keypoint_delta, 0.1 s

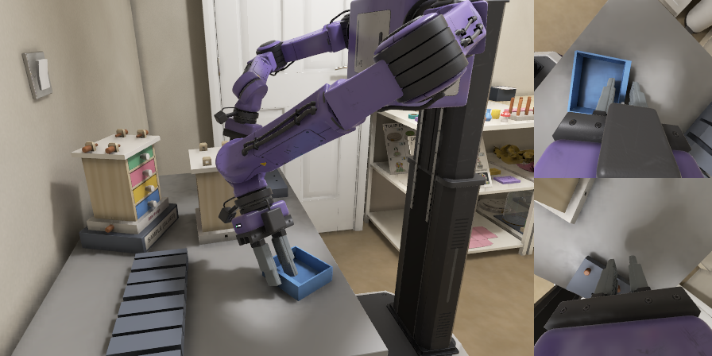R -94 343 996, -22 97 -7, -83 -15 54, 24. L 14 402 562, 32 87 -38, -77 0 -64, 29. Base. Camera 428, -1 36 93, 100 3 0

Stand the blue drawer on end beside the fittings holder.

L500500500522500518478500481
